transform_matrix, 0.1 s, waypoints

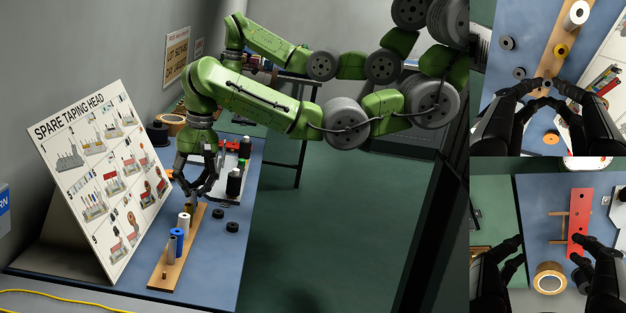R 571 -351 129, -1 0 -100, 0 100 0, 77, tips 18 -46 147, 18 47 147, -18 46 147, -18 -46 147. L 569 219 70, 0 0 -100, 92 38 0, 10, tips 19 12 147, 18 -13 146, -18 -6 146, -18 4 146. Base. Camera 416 1180 525, 7 -93 -35, -98 -12 13
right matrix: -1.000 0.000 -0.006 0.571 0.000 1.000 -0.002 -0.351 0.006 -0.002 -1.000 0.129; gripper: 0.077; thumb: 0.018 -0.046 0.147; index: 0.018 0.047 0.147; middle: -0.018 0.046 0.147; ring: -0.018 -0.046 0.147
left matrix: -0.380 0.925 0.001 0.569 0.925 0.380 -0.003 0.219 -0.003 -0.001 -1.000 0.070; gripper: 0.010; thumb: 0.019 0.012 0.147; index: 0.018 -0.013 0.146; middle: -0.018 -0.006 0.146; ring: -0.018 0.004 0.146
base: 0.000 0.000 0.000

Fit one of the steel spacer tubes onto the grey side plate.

right matrix: -1.000 0.000 -0.006 0.571 0.000 1.000 -0.001 -0.352 0.006 -0.001 -1.000 0.129; gripper: 0.076; index: 0.018 0.047 0.146
left matrix: -0.383 0.924 -0.003 0.566 0.924 0.383 0.002 0.171 0.003 -0.002 -1.000 0.121; gripper: 0.000; thumb: 0.019 0.001 0.142; index: 0.018 0.003 0.140; middle: -0.018 0.008 0.138; ring: -0.018 -0.012 0.138
